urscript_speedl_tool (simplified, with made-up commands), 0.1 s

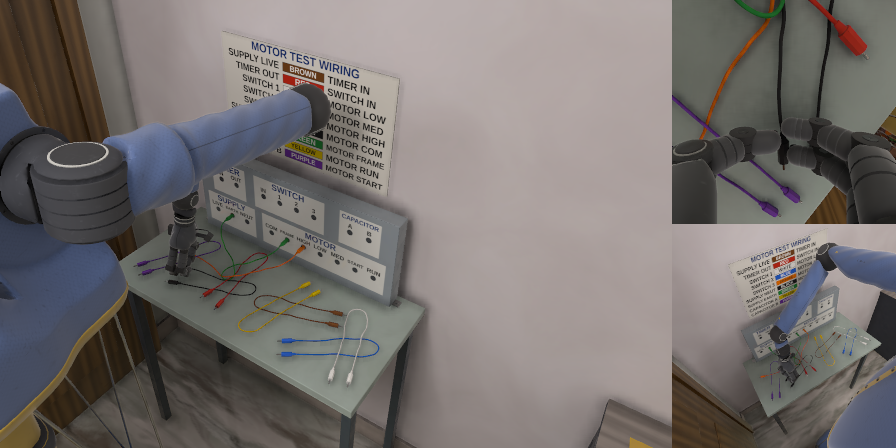R -428 1152 1258, -12 99 -7, -21 -9 -97, 2, tips 0 -15 158, 15 6 160, -15 14 160. Camera 1178, 2 61 79, 100 -3 0

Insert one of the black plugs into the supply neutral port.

speedl(in_tool([-0.007, 0.002, -0.047, 0.00, 0.00, 0.00]), a=5)
rq_move(255)
set_thumb([0.000, 0.000, 0.000])
set_index([0.000, 0.000, 0.000])
set_middle([0.000, 0.000, 0.000])
